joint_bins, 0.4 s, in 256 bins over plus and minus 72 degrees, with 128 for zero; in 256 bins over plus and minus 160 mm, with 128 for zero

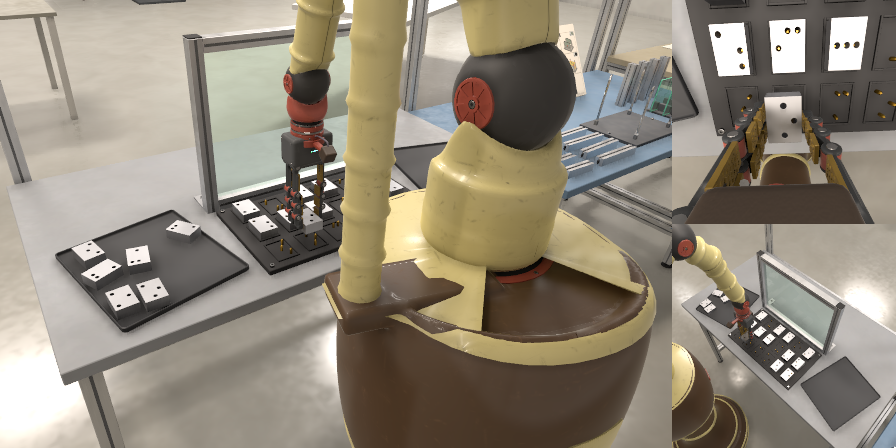R joints -15 18 45 100 1 18 -2, 465 116 84, -2 0 -100, 28 -96 -1, 41. Torso joints 358. Base. Camera -433 364 648, 80 -28 -54, -31 -95 4

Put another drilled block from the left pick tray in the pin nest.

130 128 129 129 131 126 124 61 128 128 128 128
